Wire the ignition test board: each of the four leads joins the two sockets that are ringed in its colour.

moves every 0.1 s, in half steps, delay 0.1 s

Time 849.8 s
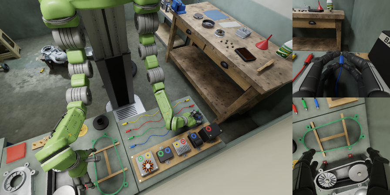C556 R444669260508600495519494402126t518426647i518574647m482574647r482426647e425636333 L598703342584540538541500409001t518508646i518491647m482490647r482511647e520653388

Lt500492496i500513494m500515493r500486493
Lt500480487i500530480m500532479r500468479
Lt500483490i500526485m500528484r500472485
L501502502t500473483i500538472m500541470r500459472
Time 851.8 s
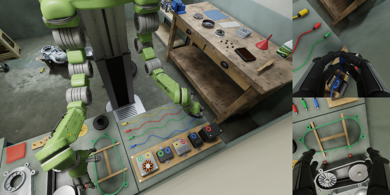C556 R444669260508600495519494402126t518426647i518574647m482574647r482426647e425636333 L586679336562579500574442468000t518503645i518495645m482493646r482509647e516649404

L475480469457472526500
L476484469457470528500
L479490465460470529500
L484492461462470533500
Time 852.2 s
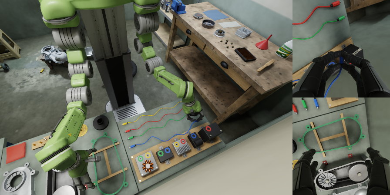C556 R445669260508600495519494402126t518426647i518574647m482574647r482426647e425636333 L580676328547587485588453504000t518503645i518495645m482493646r482509647e518646404

L490498459464468534500
L495502457467468535500
L499506460470470534500
L503506464475474529500
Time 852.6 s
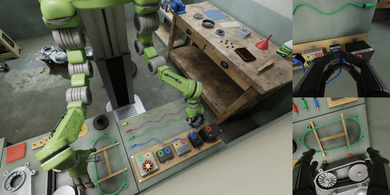C556 R444669260508600495519494402126t518426647i518574647m482574647r482426647e425636333 L578676319531591472592478531000t518503645i518495645m482493646r482509647e522642401

L505506474482482520500
L503502486488490513500
L500500496494496507500
hold
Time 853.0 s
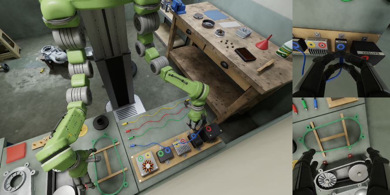C556 R445669260508600495519494402126t518426647i518574647m482574647r482426647e425636333 L578677312520591463588499547000t518503645i518495645m482493646r482509647e525641398

hold
L499506503
L500514500
L497524499
L497530497
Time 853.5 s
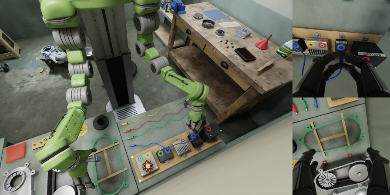C556 R444669260508600495519494402126t518426647i518574647m482574647r482426647e425636333 L578679312520591463588500547000t518503645i518495645m482493646r482509647e525641398

L497532497
L497526499
L498518501
L498514501
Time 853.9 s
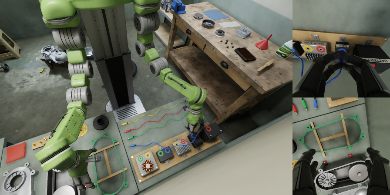C556 R445669260508600495519494402126t518426647i518574647m482574647r482426647e425636333 L578686311520591463588499547000t518503645i518495645m482493646r482509647e525644399

L499512503
L499512503
L500518504
L500524504
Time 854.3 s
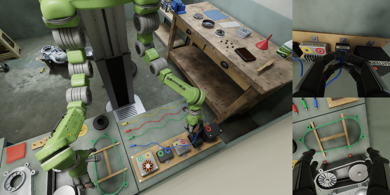C556 R444669260508600495519494402126t518426647i518574647m482574647r482426647e425636333 L578687311521590462588499547000t518503645i518495645m482493646r482509647e525645399

L498530505
L499536507
L500538506
L500540506
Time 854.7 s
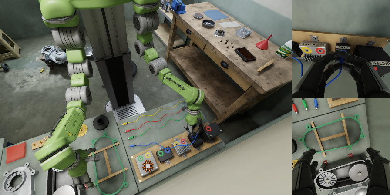C556 R444669260508600495519494402126t518426647i518574647m482574647r482426647e425636333 L578688311522589461588499547000t518503645i518495645m482493646r482509646e524646400

hold
hold
L500534506
L500528506
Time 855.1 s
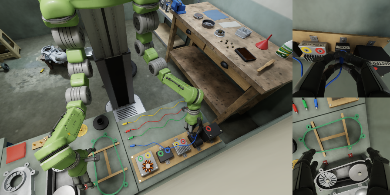C556 R444669260508600495519494402126t518426647i518574647m482574647r482426647e425636333 L578688311522589460588499547000t518503645i518495645m482493646r482509646e524646400

L500516504
L502504504
L501488502
L501472502
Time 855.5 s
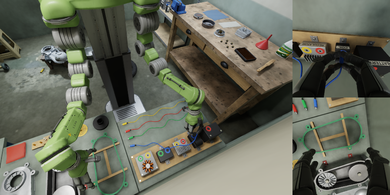C556 R444670260508600495519494402126t518426647i518574647m482574647r482426647e425636333 L578687311521590462588499547000t518503645i518495645m482493646r482509647e524645399

L501456502
L499454503
L499464503
L500478500
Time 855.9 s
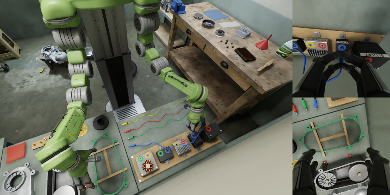C556 R444669260508600495519494402126t518426647i518574647m482574647r482426647e425636333 L578679311520591463588499547000t518503645i518495645m482493647r482508647e525642398

L500488500
hold
hold
hold
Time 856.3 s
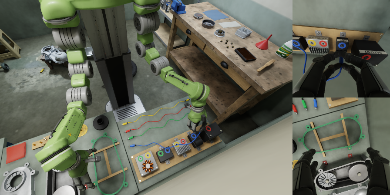C556 R445669260508600495519494402126t518426647i518574647m482574647r482426647e425636333 L578677311520591463588499547000t518503645i518495645m482493647r482508647e526640397

L500506504497500499500
L500516504494500496500
L500530506490500496500
L499540509487500494500
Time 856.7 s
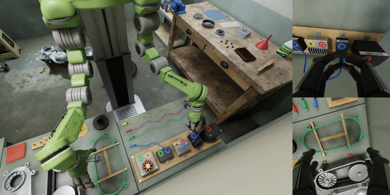C556 R445669260508600495519494402126t518426647i518574647m482574647r482426647e425636333 L578680311522589460588499547000t518503645i518495645m482493647r482508647e525642399

L499536509489500494500
L500528504
L499520503497500499500
L499514503
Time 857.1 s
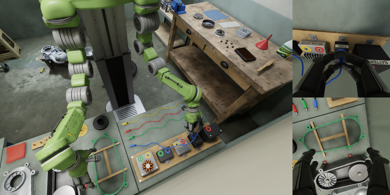C556 R444669260508600495519494402126t518426647i518574647m482574647r482426647e425636333 L578687312524586455588500547000t518503645i518495645m482493647r482508647e522648404

L499512503
L499514503
L499518503500500500500
L499520503
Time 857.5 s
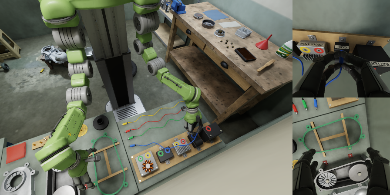C556 R444669260508600495519494402126t518426647i518574647m482574647r482426647e425636333 L578688312525585454588500547000t518503645i518495645m482493646r482508646e522649404

hold
hold
L499514503
L500508504
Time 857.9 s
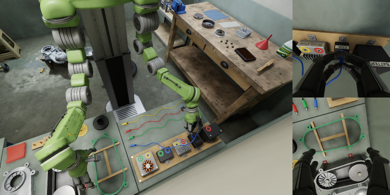C556 R444669260508600495519494402126t518426647i518574647m482574647r482426647e425636333 L578688312526584453588499547000t518503645i518495645m482493646r482509646e521649405

L499500503506500504500
L501492502506500504500
L501488502509500505500
L501484502514500507500
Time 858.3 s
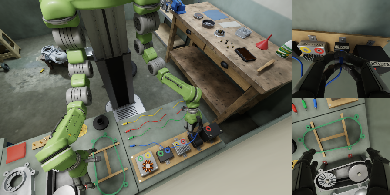C556 R445670260508600495519494402126t518426647i518574647m482574647r482426647e425636333 L578688312524587456588500547000t518503645i518495645m482493647r482508647e522648404

L498486501516500508500
L498492501518500508500
L498498501516500508500
L501502502511500506500
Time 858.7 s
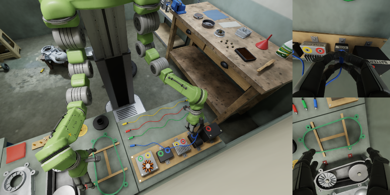C556 R444669260508600495519494402126t518426647i518574647m482574647r482426647e425636333 L578686312518593467588499547000t518503645i518495645m482493647r482508647e525643398

L501506502506500504500
L499508503
L499510503
L499514503
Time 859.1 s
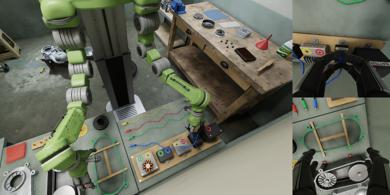C556 R445669260508600495519494402126t518426647i518574647m482574647r482426647e425636333 L578687312516594471588500547000t518503645i518495645m482493647r482508646e527641395

L499516503
L500518504
hold
hold
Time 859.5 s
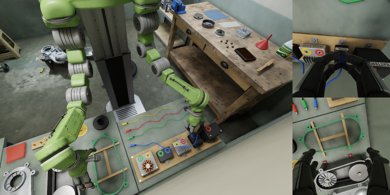C556 R444669260508600495519494402126t518426647i518574647m482574647r482426647e425636333 L578688312517594470588500547000t518503645i518495645m482493646r482508646e527641395

L500518504
L498522505
L498526505
L499528507
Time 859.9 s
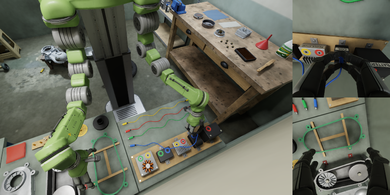C556 R444669260508600495519494402126t518426647i518574647m482574647r482426647e425636333 L578688312517594469588500547000t518503645i518495645m482493646r482509646e527642395

L499530507
L499532507
hold
hold
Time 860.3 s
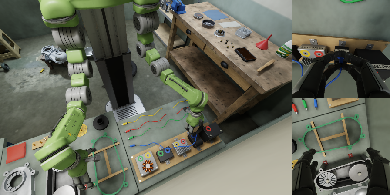C556 R444669260508600495519494402126t518426647i518574647m482574647r482426647e425636333 L578689312517593469588499547000t518503645i518495645m482493646r482509646e527642396

hold
L500508504
L499494503
L501492502
